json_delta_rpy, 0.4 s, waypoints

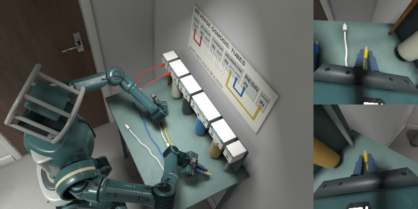R 583 -313 52, 63 -53 -56, -65 -76 0, 12. L 566 199 16, 29 78 -55, 94 -35 0, 12. Base. Camera 146 -666 1339, 26 52 -82, 90 -44 0

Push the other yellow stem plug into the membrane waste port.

{"right": {"position": {"x": -89.5, "y": -4.0, "z": 43.2}, "rotation": {"roll": 0.0, "pitch": -0.1, "yaw": 6.4}, "grip": 0.00}, "left": {"position": {"x": -75.7, "y": -104.9, "z": 86.7}, "rotation": {"roll": 0.0, "pitch": 0.2, "yaw": -23.5}, "grip": 0.00}, "base": {"forward": 0.1, "left": 0.1, "turn_left": 0.0}}
